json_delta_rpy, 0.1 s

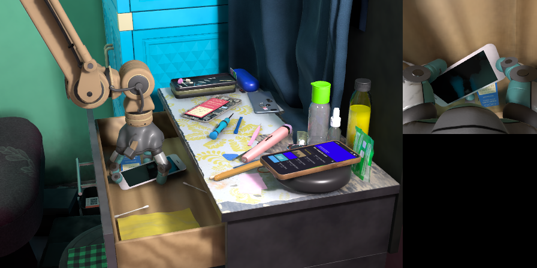R 374 454 643, -1 -1 -100, -100 -5 1, 92, tips 0 -54 120, 51 29 120, -48 28 120. Camera 1159 -273 1224, -58 70 -42, 77 63 -3

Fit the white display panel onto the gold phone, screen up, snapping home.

{"arm": {"position": {"x": 0.4, "y": 0.6, "z": 1.5}, "grip": 0.58}}
